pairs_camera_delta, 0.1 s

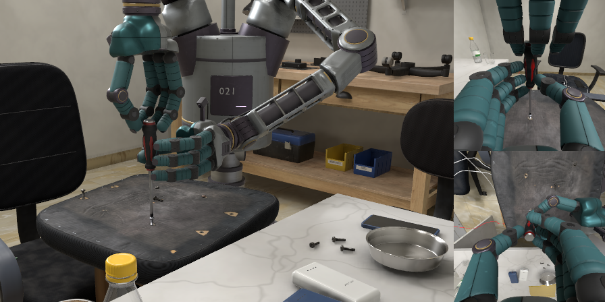R -189 -74 1257, -1 97 24, 66 -17 73, 29, tips 0 -28 231, 37 10 232, 0 30 234, -37 20 235. L -168 17 1282, -60 20 -77, -80 -16 58, 18, tips 0 26 232, 37 -26 234, 0 -21 235, -37 -14 234. Camera 461, 1 -97 -25

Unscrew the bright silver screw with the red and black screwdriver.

R: position x=+4 y=-2 z=+4 rotation rx=+0.1 ry=+22.9 rz=+5.4 grip=+16 thumb thumb_x=+0 thumb_y=-9 thumb_z=+1 index index_x=+0 index_y=+20 index_z=+2 middle middle_x=+0 middle_y=+6 middle_z=+1 ring ring_x=+0 ring_y=+16 ring_z=-1 | L: position x=+1 y=+0 z=+0 grip=-15 thumb thumb_x=+0 thumb_y=-5 thumb_z=-2 index index_x=+0 index_y=+3 index_z=+0 middle middle_x=+0 middle_y=+2 middle_z=-1 ring ring_x=+0 ring_y=+1 ring_z=-1
